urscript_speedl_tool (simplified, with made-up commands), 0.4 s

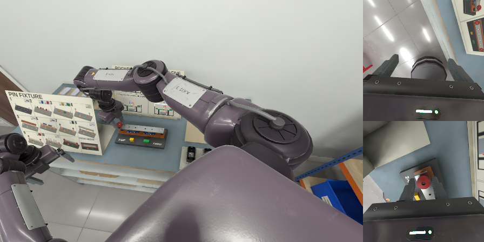R -328 586 440, 0 100 0, 41 0 91, 38. L -512 575 192, 0 100 0, 65 0 76, 110. Base. Head -49 52. Camera 682, 0 79 62, 100 0 0

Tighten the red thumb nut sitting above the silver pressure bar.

right: speedl(in_tool([0.000, 0.000, -0.001, 0.00, 0.00, -1.89]), a=5)
right: rq_move(168)
left: speedl(in_tool([0.000, 0.000, 0.000, 0.00, 0.00, 0.00]), a=5)
left: rq_move(0)
set_base([0.000, 0.000, 0.000])
set_head([0.00, 0.00])
